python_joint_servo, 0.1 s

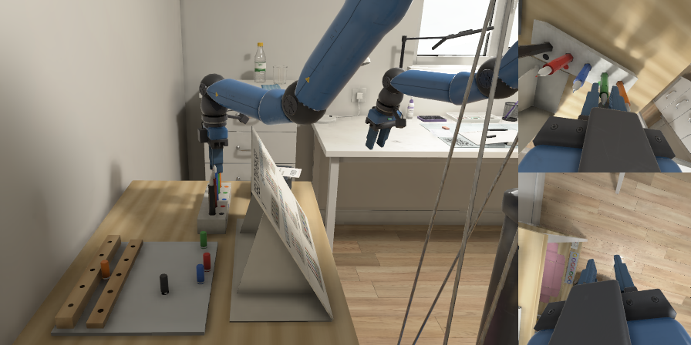R joints -28 40 47 -4 -69 3, 657 81 937, 30 9 -95, 43 -90 5, 34. L joints 43 30 65 0 -95 66, 469 578 922, 0 0 -100, 95 32 0, 23. Torso joints 789. Base. Camera -696 461 1345, 94 0 -35, 0 -100 1
right.servo_j([-0.496, 0.704, 0.823, -0.065, -1.210, 0.053])
right.gripper.move(0.034)
left.servo_j([0.749, 0.518, 1.135, -0.002, -1.654, 1.143])
left.gripper.move(0.023)
torso.move(0.789)
base.move(0.000, 0.000, 0.000)

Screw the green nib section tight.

left.servo_j([0.749, 0.520, 1.131, -0.002, -1.653, 1.632])
